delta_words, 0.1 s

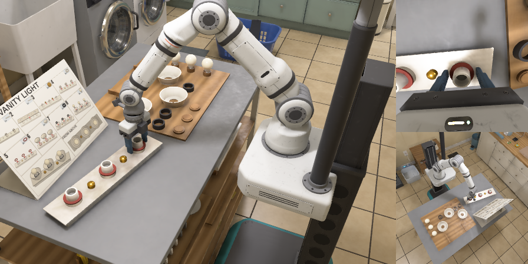R -200 967 1077, 0 100 0, 58 0 81, 66. Base. Camera 1015, 1 64 77, 100 -2 0

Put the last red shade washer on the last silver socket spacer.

R right 0 tipaway 0 open 1 B500500500
